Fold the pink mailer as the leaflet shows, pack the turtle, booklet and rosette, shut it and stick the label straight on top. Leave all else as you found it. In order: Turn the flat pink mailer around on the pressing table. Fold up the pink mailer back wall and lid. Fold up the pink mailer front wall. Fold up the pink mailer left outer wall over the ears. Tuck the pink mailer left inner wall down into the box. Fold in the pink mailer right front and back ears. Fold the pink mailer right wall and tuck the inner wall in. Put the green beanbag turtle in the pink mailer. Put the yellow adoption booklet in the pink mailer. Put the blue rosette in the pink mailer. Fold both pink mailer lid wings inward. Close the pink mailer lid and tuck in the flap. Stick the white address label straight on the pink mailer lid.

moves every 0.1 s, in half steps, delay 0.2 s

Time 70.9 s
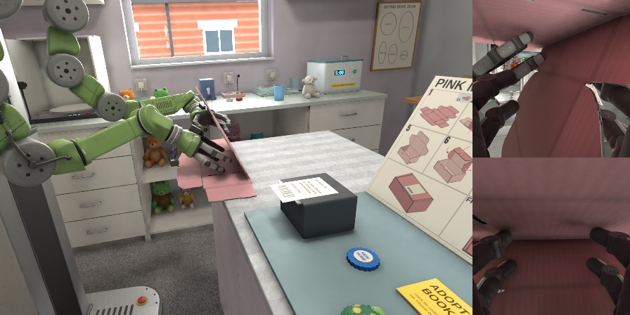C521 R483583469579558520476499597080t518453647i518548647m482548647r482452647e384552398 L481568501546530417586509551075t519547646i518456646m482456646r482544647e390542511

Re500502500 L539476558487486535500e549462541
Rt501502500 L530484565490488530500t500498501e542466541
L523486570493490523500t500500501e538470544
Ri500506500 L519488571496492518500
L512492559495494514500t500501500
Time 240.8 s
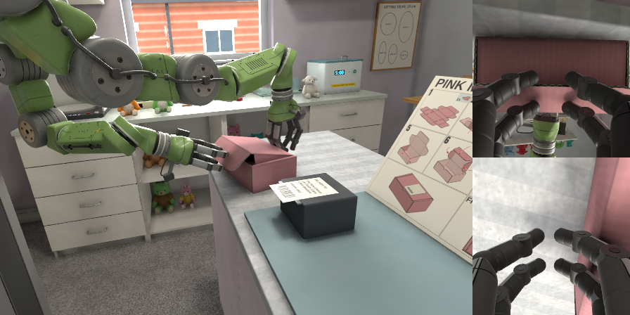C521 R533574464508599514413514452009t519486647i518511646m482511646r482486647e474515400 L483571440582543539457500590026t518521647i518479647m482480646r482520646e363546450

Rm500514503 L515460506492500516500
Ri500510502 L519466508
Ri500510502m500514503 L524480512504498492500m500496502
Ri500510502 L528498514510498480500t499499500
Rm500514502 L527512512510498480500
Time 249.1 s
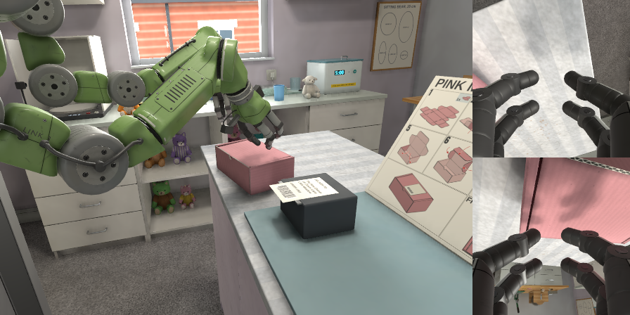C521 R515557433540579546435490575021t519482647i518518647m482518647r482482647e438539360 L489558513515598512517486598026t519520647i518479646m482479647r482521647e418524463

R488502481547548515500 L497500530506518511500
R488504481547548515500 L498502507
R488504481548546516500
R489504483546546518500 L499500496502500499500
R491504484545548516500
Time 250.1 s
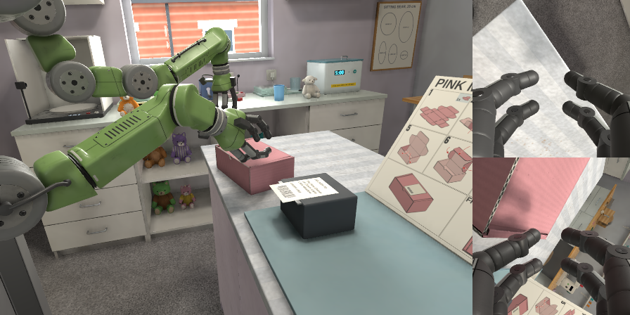C521 R511558425567551554514419557021t519482647i518518647m482518647r482482647e415544340 L488559524506599514539485591026t519520647i518479646m482479647r482521647e426521471

R490500487538540514500
R494500492527528509500
R496500495514514505500
hold
hold
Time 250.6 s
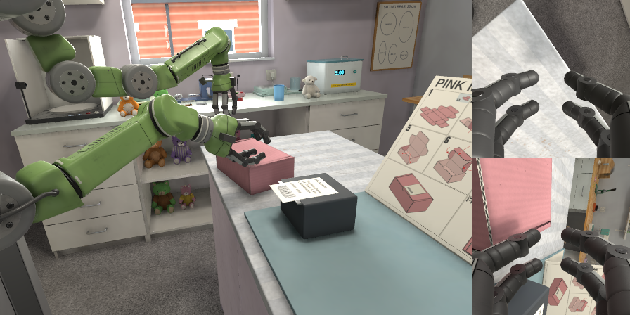C521 R510559423579542545537409521021t519482647i518518647m482518647r482482647e414545334 L488559524506599514539484591026t519520647i518479646m482479647r482521647e426521471

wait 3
L496496498
hold
hold
L498500497
hold
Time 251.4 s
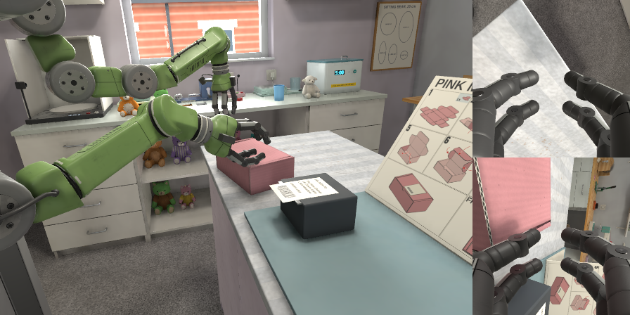C521 R510559422579542545537409521021t519482647i518518647m482518647r482482647e414545334 L488558524506599514539484591026t519520647i518479646m482479647r482521647e425521471

B499500498
B493501487
B483502469
B472503451
B466504440
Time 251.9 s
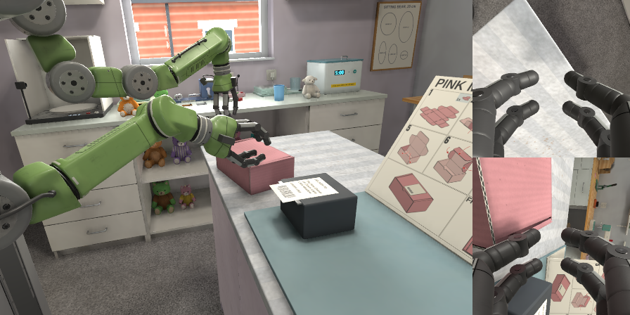C521 R509559417580543542538410520021t519482647i518518647m482518647r482482647e409545332 L491559520506599514543485589026t519520647i518479646m482479647r482521647e425521468

B463504436
B465504438
B471503448
B481503465
L506506505 B492501484
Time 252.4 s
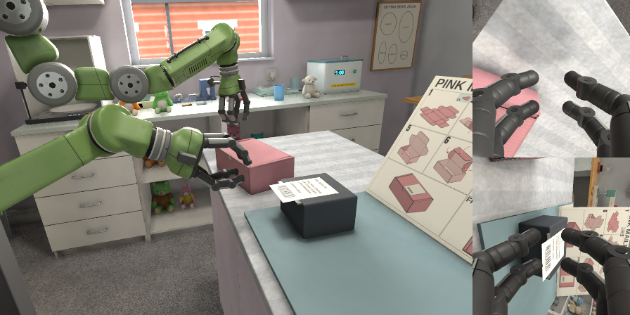C521 R494558385588542524540409511021t519482647i518518647m482518647r482482647e380545324 L498558489510599513560484578026t519520647i518479646m482479647r482521647e425521454

hold
hold
hold
hold
hold
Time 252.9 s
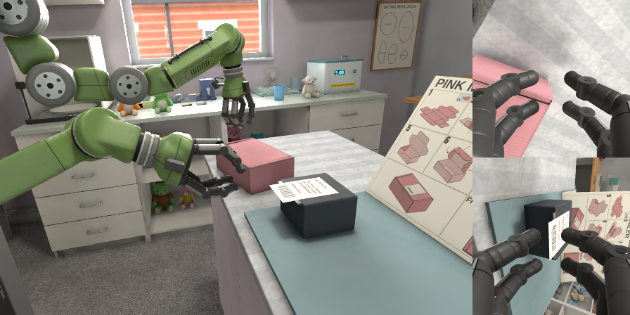C521 R494559383588543522541410510021t519482647i518518647m482518647r482482647e377545324 L501559486509599512562485577026t519520647i518479646m482479647r482521647e426521452

hold
hold
hold
hold
hold
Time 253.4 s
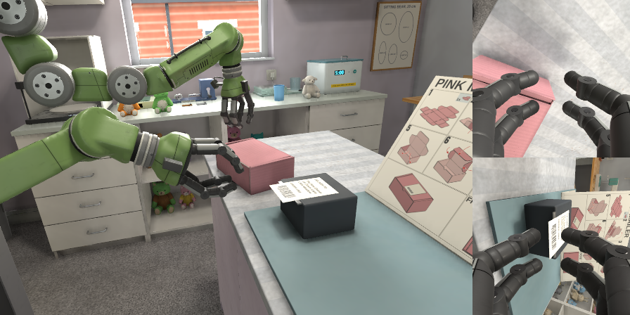C521 R493559382588542522541409510021t519482647i518518647m482518647r482482647e377545323 L500558486510599512562484577026t519520647i518479646m482479647r482521647e425521452

R512508493
R530520490500502500500
R551532484
R562538483500502500500
R565534486500502500500
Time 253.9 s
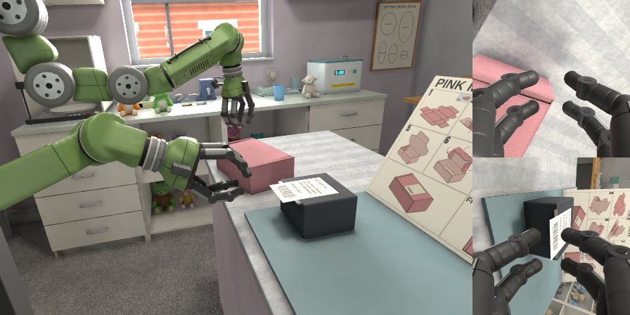C521 R499563381588542521541409510021t519482647i518518647m482518647r482482647e379547327 L500558486510599512562484577026t519520647i518479646m482479647r482521647e425521452

R558526494
R547516499
R536508505
R524502505
R512500503
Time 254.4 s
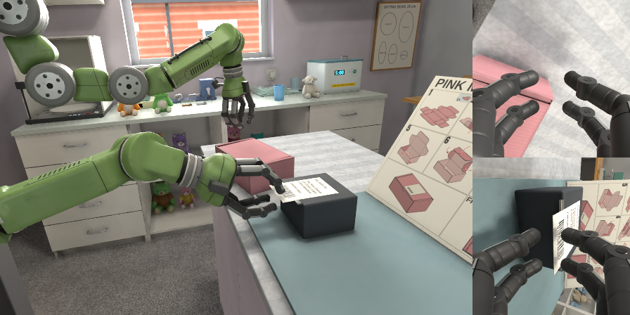C521 R513569379588542520541409509021t519482647i518518647m482518647r482482647e387549333 L500559486510599512562484577026t519520647i518479646m482479647r482521647e425521452

hold
R500498500
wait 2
Rt500505500i500494500m500494500r500505500
hold
Rt500505500m500494500r500505500
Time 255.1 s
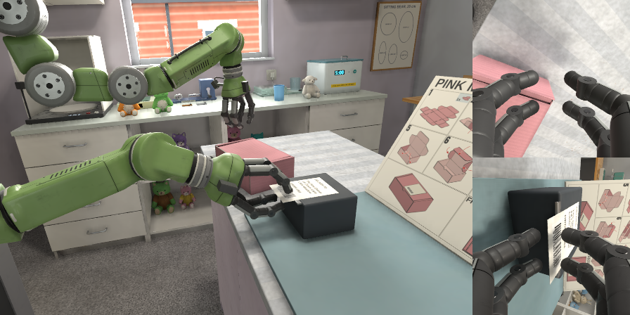C521 R516569380588543520541409509021t519482647i518518647m482518647r482482647e390549334 L500559486510599512562484577026t519520647i518479646m482479647r482521647e425521452

Rt500505500i500494500m500494500r500506500
Rt500505500i500494500m500494500r500506500
Rt500505500i500494500m500494500r500506500
Rt500505500i500497500m500499500r500506500
Rt500501499i500496498m500496498r500502499
